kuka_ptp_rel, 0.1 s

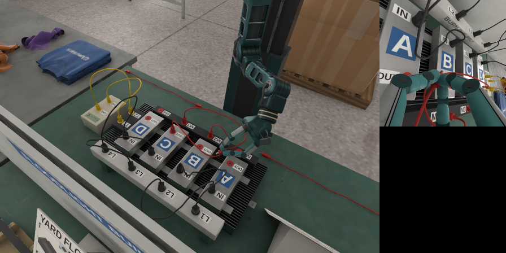R joints -44 -4 109 -25 -65 127, 450 125 161, 65 -52 -55, -33 -85 41, 2, tips 0 -14 152, -1 0 150, -12 7 152. Torso joints 811. Base. Camera 902 279 769, -57 -36 -74, -56 83 3

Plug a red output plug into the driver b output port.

PTP_REL {A1 0.41, A2 -0.98, A3 0.82, A4 3.14, A5 2.01, A6 -4.65}
GRIP(14.5)
